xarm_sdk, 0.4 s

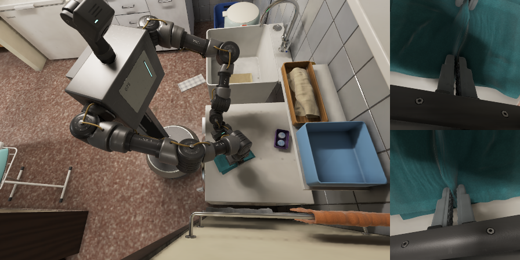R 607 -89 20, 0 1 -100, 70 72 0, 8. L 533 -19 22, 42 -40 -82, -69 -72 0, 5. Base. Camera 592 -356 1042, -24 33 -91, 93 34 -12
right.set_servo_cartesian([607.5, -88.6, 19.6, 179.7, -0.2, 135.9])
right.set_gripper_position(61)
left.set_servo_cartesian([533.3, -18.6, 21.7, -179.8, -35.2, -44.1])
left.set_gripper_position(37)
base.move(0.0, 0.0, 0.0)

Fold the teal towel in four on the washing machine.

right.set_servo_cartesian([613.7, -88.3, 46.6, 178.4, -0.3, 136.0])
right.set_gripper_position(52)
left.set_servo_cartesian([539.9, -17.0, 49.1, -178.2, -34.9, -45.1])
left.set_gripper_position(40)
